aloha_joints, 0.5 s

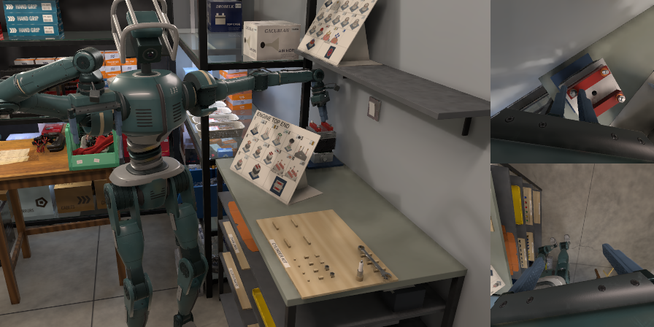R joints 135 63 -102 108 -60 111 -131, 360 -298 418, 0 0 -100, 0 -100 0, 110. L joints 87 103 -88 28 105 -80 -52, 115 854 204, 27 11 -96, 41 -91 1, 21. Torso joints 485. Base. Camera 1558 -643 842, -75 53 -40, 58 82 1
[1.519, 1.794, -1.544, 0.488, 1.830, -1.391, -0.899, 0.19, 2.364, 1.096, -1.772, 1.891, -1.055, 1.933, -2.287, 1.00, 0.485, 0.000, 0.000, 0.000]

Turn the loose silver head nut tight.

[1.349, 1.910, -1.517, 0.861, 1.658, -1.229, 0.283, 0.19, 2.364, 1.096, -1.772, 1.891, -1.055, 1.933, -2.287, 1.00, 0.485, 0.000, 0.000, 0.000]
